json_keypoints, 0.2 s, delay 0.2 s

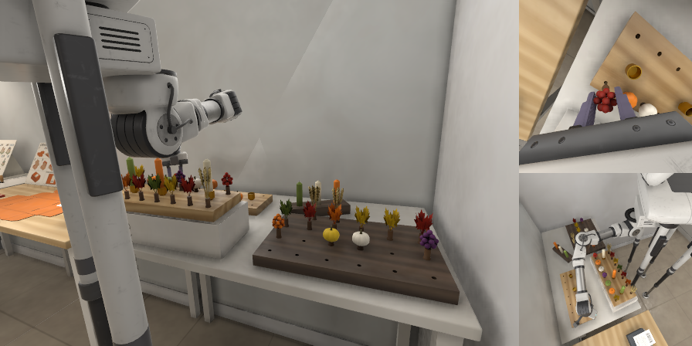R 517 525 106, -1 0 -100, 94 -35 -1, 33. Base. Camera 49 -531 382, 65 72 -23, 73 -68 -5
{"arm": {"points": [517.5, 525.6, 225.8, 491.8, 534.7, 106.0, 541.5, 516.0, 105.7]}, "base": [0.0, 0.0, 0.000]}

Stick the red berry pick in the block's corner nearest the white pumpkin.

{"arm": {"points": [517.6, 524.3, 220.4, 494.3, 532.5, 100.5, 539.2, 515.6, 100.3]}}
